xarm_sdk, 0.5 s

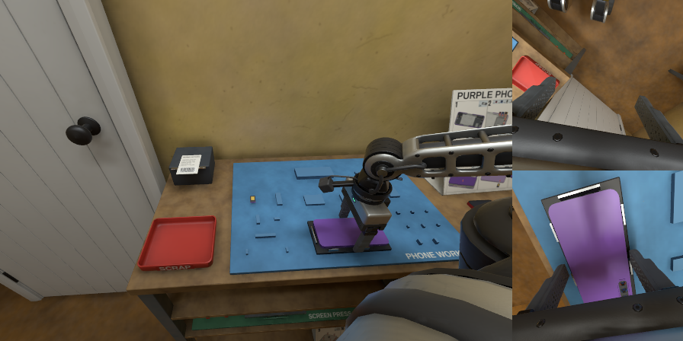R 235 -412 40, 0 -1 -100, 84 -54 1, 84. L 300 150 306, 0 0 -100, 0 100 0, 110. Base. Head -35 39. Camera 110 -49 477, 63 -44 -64, -57 -82 0
right.set_servo_cartesian([234.9, -412.0, 39.5, 179.7, 0.3, 57.5])
right.set_gripper_position(653)
left.set_servo_cartesian([300.4, 150.0, 305.7, -180.0, 0.0, -180.0])
left.set_gripper_position(850)
base.move(0.0, 0.0, 0.0)
head.move(-35.0, 39.5)

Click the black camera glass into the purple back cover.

right.set_servo_cartesian([243.2, -456.2, 59.7, 179.6, 0.2, 53.9])
left.set_servo_cartesian([300.3, 150.0, 305.5, -180.0, 0.0, -180.0])
head.move(-34.9, 39.5)
